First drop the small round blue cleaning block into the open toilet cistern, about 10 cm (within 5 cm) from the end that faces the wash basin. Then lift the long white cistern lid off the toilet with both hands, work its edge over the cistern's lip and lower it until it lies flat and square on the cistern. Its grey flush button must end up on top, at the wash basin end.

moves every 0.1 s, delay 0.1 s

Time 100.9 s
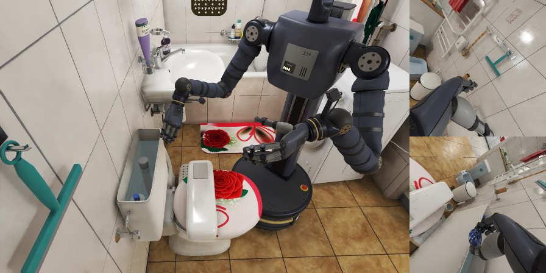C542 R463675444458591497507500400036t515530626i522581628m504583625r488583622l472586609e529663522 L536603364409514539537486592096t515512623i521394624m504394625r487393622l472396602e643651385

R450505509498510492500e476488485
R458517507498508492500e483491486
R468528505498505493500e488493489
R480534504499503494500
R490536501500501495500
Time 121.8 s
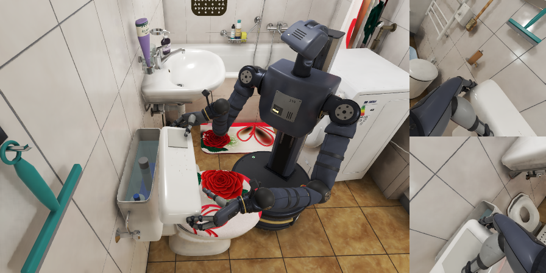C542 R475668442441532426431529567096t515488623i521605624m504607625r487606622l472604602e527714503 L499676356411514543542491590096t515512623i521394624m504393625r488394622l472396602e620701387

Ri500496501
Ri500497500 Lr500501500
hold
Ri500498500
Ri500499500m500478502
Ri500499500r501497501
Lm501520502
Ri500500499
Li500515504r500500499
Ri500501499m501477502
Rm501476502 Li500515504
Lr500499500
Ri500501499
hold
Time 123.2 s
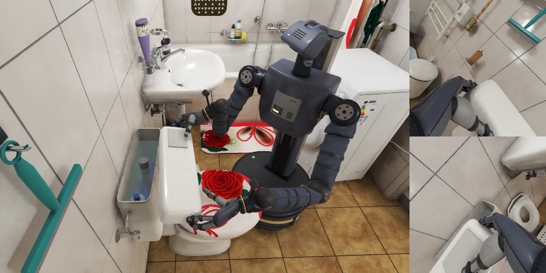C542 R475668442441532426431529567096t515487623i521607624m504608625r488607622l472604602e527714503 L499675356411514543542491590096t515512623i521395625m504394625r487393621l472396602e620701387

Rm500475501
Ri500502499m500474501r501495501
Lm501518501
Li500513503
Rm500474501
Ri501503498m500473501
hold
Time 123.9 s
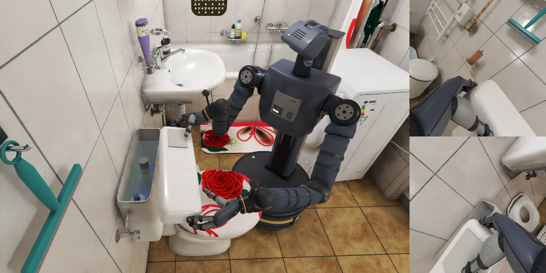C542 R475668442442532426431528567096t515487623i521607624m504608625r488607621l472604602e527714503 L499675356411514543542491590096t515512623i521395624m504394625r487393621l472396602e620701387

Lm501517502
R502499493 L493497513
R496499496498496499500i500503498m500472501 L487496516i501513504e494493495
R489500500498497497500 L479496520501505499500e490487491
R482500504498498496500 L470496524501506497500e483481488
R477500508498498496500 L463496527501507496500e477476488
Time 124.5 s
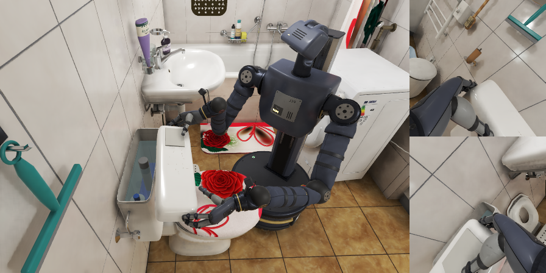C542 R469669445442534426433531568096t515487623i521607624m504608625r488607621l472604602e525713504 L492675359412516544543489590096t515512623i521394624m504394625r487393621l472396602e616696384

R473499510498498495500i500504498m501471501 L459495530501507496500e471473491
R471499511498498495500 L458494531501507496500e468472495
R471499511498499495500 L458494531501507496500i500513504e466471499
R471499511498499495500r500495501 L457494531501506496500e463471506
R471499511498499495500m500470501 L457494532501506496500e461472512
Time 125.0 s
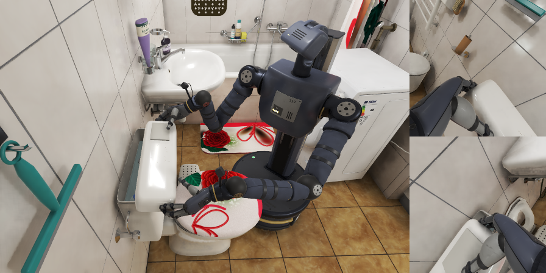C542 R453669455442540429439536570096t515487623i521608623m505608625r488607621l472604602e518710507 L472675368416524549546484587096t515512623i521395624m504394625r487393621l472396602e600682382

R471500511498499495500 L458494533501507496500
R472501510498499495500 L460495532501507495500e463466516
R474502507498498495500 L463497529501506496500e465461515
R481507502498498495500m500469500r500495502 L471501524501505496500i501512503e472467516
R487511496497498496500 L480505519501504497500e479477516
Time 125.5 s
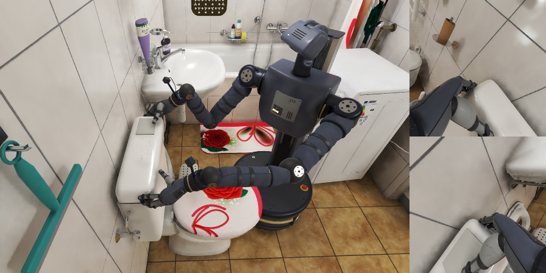C542 R438670464444546431445541573096t515487623i521608623m504608625r488607621l472604602e513706508 L455675376420530552548480585096t515512623i521395624m504394625r487393621l472396602e585668388

R492512492497497497500i500503498 L487507516501504497500e484485515
R496511491497496497500i500499500 L491505515501504498500e487489513
R499506491 L493501516i501510503m502515501
Ri500499500r501496501 Li500509503m501515501
R502500490 L497500516m500514501
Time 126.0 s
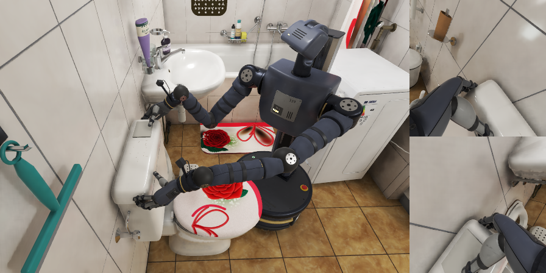C542 R434676465446548431447544573096t515487623i521605624m504606625r487606622l472604602e512706509 L451679376422534552547478585096t515512623i522396625m505395626r487393621l472396602e578660393

Rm501471501r501497501 Li499509502
Li499508502
Rr501498501 Lm500514501
hold
Ri500502499m500472501r501499500
Li499507502m500513501
hold
Rm501472502r500499500
Ri501502499 Li499507502m499513502
Rm501472502 Li499507502
Rm501472501r500499500
Rm500473501r500499500 L497500515i499507502m500513502
Rr500500501
Rr500500501
Rr499500500 Li500506501
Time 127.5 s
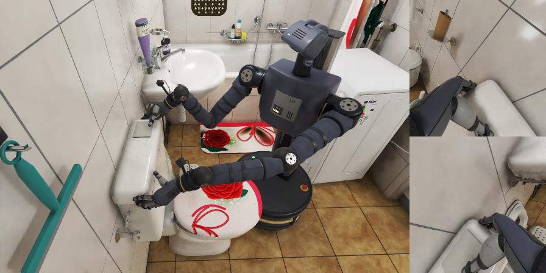C542 R434676465445548432447544573096t515488623i521605624m504606625r487607622l472604602e513706509 L451679376422534552547478585096t515512623i521395624m504394625r487393621l472396602e578660393

Rm501473501r500500499
Ri500503498 Li500505501
Li500504501
hold
Ri500504498 Li500503501
Ri500504498 Li500503500
Ri500504498 Li500502500
Ri500504498m501474501 Li500502500
Ri500505498
Li500501500m501514502
Ri500503498
R501500492i500499500 L497501513
R501500497i500498501 L497501509i501500500
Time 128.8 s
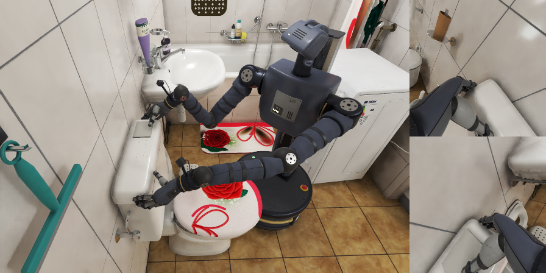C542 R435676465446548431447544573096t515488623i521608623m504607625r488607621l472604602e513706509 L451679377422534552547478585096t515512623i521394624m504393625r487393621l472396602e578660393

R500500501i500499500m500473501 L497500504
R500500504 L498500500i500499499
R501499506m500480500 L499500498
R501499505m501485500 L500499498i500496498m500509501
R502498504m501492500 L501497498i500497499m500507501e499492499
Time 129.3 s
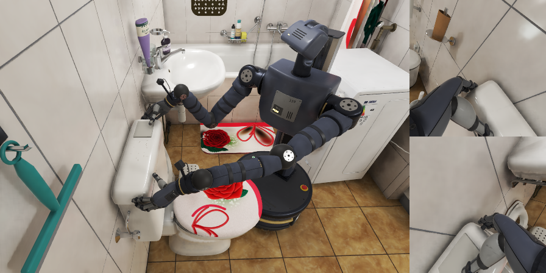C542 R435676468447547430446545571096t515488623i521605624m504591627r488607621l472604602e513707511 L450679374423534554549477584096t515512623i521397625m505400626r487393621l472396602e575657396

R506492507m501498500 L506493495m500504501
R511485510500500502500m501502500 L513487490m500502500
R512478510500500506500m500511499e497498508 L522487490500500502500m500499500e532504459
R512473507500500509500m499516499e497498508 L529490493500500503500m500492499
R511470505500500512500m499514498e497497506 L536493497500501504500m500491499
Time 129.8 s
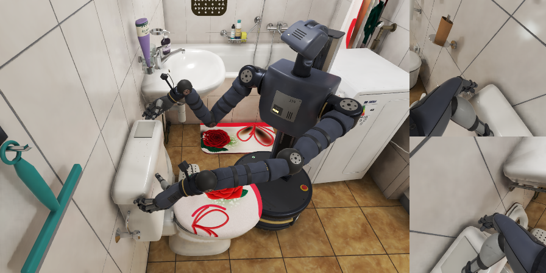C542 R438670472445545429444543570096t515488623i521606624m505592627r488607621l472604602e513706513 L455675371423532555550478584096t515512623i521395625m504403627r487393621l472396602e582656386

R510467503499500514500m500509499e497498504 L540492500500501505500
R510466502499500515500e497497504 L542492501500501506500e546518472
R509467501499500515500e496497504 L541491501500501506500
R507473501500500512500e496497503 L534492500500500505500
R505480501500500509500e497498502 L524494500500500504500
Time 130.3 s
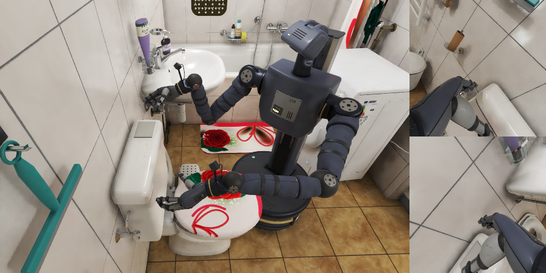C542 R444650474435527429434526570096t515488623i521606624m504606625r488607621l472604602e510704516 L478670370420525555552483584096t515512623i521395625m504394626r487393621l472396602e610665367

R503488501499500506500 L513497500
hold
L501499500
R500500500
hold
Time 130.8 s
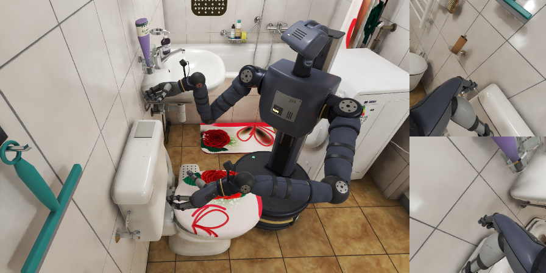C542 R445646474434522429432522570096t515488623i521606624m504606625r488607621l472604602e510704516 L483669370420523555553484584096t515512623i521395625m504394626r487393621l472396602e614666366

hold
hold
hold
L500500500
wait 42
R501500499
R506503493
R513508484
R521513475501501500500
R527516468501502501500e514510488
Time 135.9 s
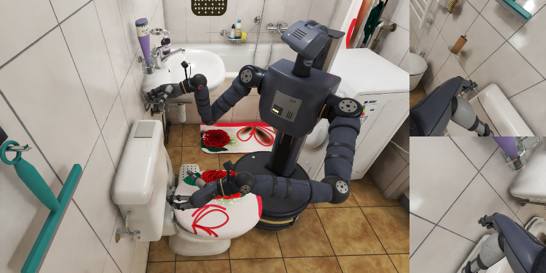C542 R447647471434522429432522570096t515488623i521606624m504606625r488607621l472604602e512706515 L483669370420523555553484584096t515512623i521395625m504394626r487393621l472396602e614666366

R530518465501502501500e516510487
R531519464e517510484
R531519463500501501500e518510482
R530520463501502501500e518509482
R526522465e519508485
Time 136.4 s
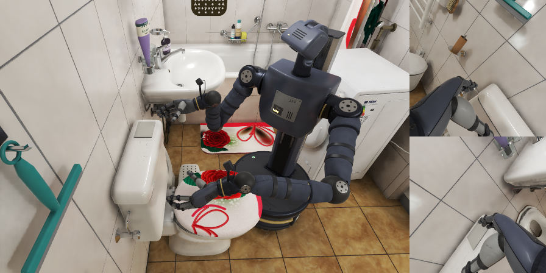C542 R463657452431522431434520573096t515488623i521606624m504606625r488607621l472604602e520711506 L483669370420523555553484584096t515512623i521395625m504394626r487393621l472396602e614666366

R520526469500501500500e520509492
R509532478e518509504
R498534486e514508514
R491529494e508506517
R489522499
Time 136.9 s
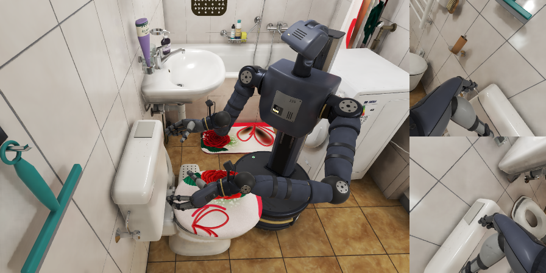C542 R471674437429522433436519574096t515488623i521606624m504606625r488607621l472604602e531716506 L483669370420523555553484584096t515512623i521395625m504394626r487393621l472396602e614666366

R490512503
R492504506
R492500507
R492500506
hold
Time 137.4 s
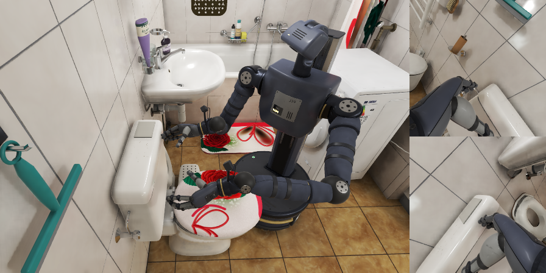C542 R466679439429522433436519574096t515488623i521605624m504606625r488607621l472604602e531716510 L483669370420523555553484584096t515512623i521395625m504394626r487393621l472396602e614666366

hold
R500500500i500501500
hold
hold
Ri501502499
hold
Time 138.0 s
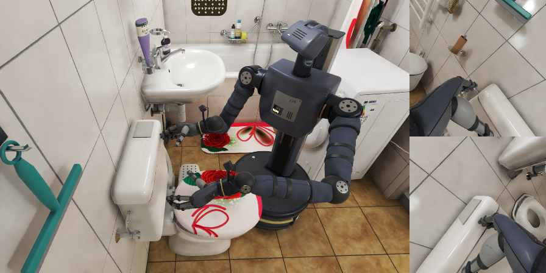C542 R465679440429523433436519574096t515488623i521605624m504606625r488607621l472604602e530716511 L483669370420523555553484584096t515512623i521395625m504394626r487393621l472396602e614666366

hold
Ri500501500
Ri500499500
Ri500497501
hold
Ri500501500
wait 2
Ri500502500
hold
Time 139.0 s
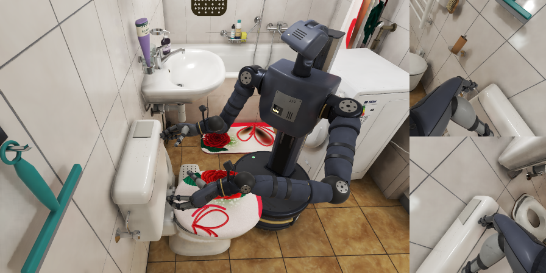C542 R465679440429522433436519574096t515488623i521605624m504606625r488607621l472604602e530716511 L483669370420523555553484584096t515512623i521395625m504394626r487393621l472396602e614666366

Ri499501499
hold
hold
hold
Ri501504499
hold
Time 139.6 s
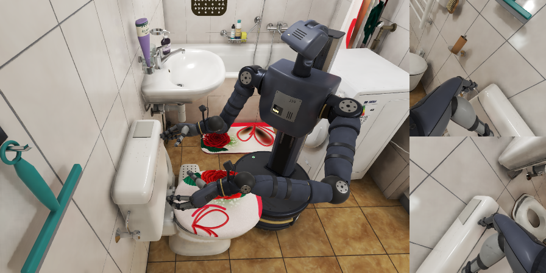C542 R465679440429523433436519574096t515488623i520602625m504606625r488607621l472604602e530716511 L483669370420523555553484584096t515512623i521395625m504394626r487393621l472396602e614666366

hold
hold
hold
hold
R509506501
R518514502e512505511
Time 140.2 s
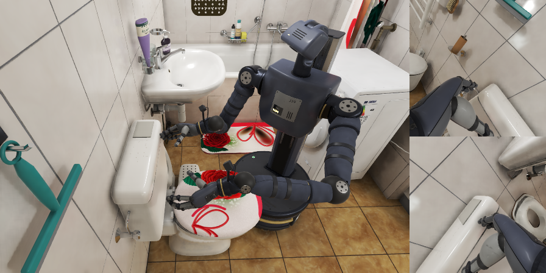C542 R466680440429523433436519574096t515488623i521605624m504606625r488607621l472604602e531717512 L483669370420523555553484584096t515512623i521395625m504394626r487393621l472396602e614666366

R525523504e519507518
R528530506e525508523
R530534507e528507526
R530535507e527504527
R529535508e526502526
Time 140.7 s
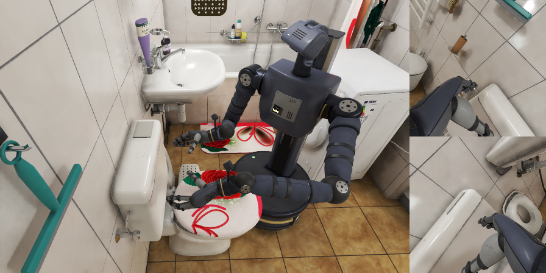C542 R480694443429522433436519574096t515488623i521605624m504606625r488607621l472604602e542720521 L483669370420523555553484584096t515512623i521395625m504394626r487393621l472396602e614666366

R528534507e524501523
R523528506
R516519504
R508510502
hold
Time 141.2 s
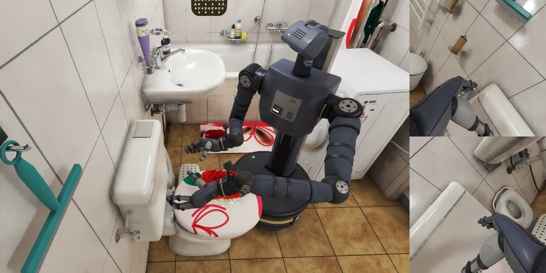C542 R492708446429522433436519574096t515488623i521605624m504606625r488607621l472604602e553720532 L483669370420523555553484584096t515512623i521395625m504394626r487393621l472396602e614666366

hold
R500500500
hold
hold
hold
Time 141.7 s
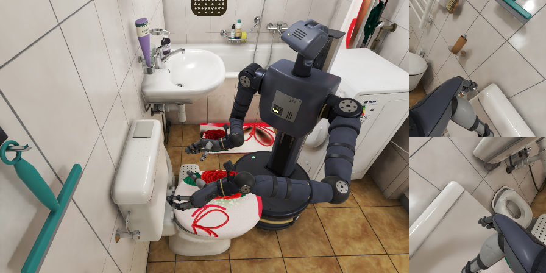C542 R492709446429522433436519574096t515488623i521605624m504606625r488607621l472604602e554720533 L483669370420523555553484584096t515512623i521395625m504394626r487393621l472396602e614666366

hold
hold
hold
hold
hold
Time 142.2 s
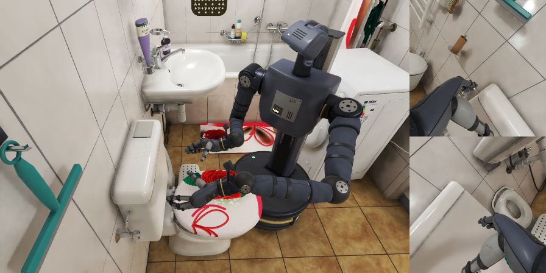C542 R492709446429522433436519574096t515488623i521605624m504606625r488607621l472604602e554720533 L483669370420523555553484584096t515512623i521395625m504394626r487393621l472396602e614666366

done
